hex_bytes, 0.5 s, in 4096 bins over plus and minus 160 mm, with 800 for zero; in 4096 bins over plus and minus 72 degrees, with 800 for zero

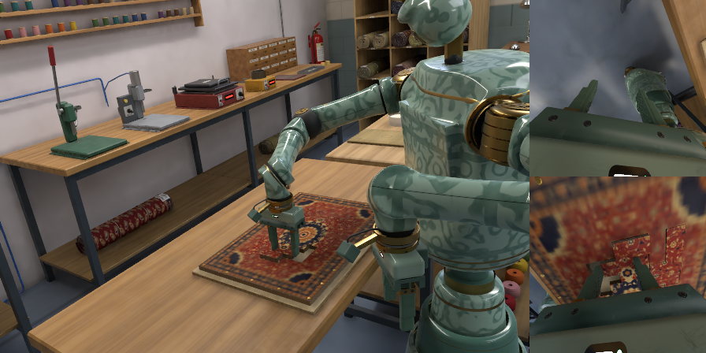R -19 608 1044, 0 100 1, -81 0 58, 54. L 163 498 627, 1 100 0, -8 0 100, 69. Base. Camera 1511, -4 36 93, 99 12 0

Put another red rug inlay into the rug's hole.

8027FE8578008008009A3800800800800800800601800800800
